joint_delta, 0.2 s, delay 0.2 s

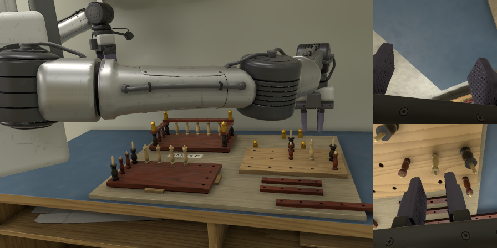R joints 83 21 -80 57 81 -93 -10, 683 -179 119, 0 0 -100, 71 -70 -1, 26. L joints 153 85 -127 129 111 -106 46, 322 404 293, 0 0 -100, 0 -100 0, 94. Torso joints 261. Base. Camera 24 -777 379, 43 86 -26, 88 -46 -8

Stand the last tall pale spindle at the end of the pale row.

R486497497497490515499500 B500500500
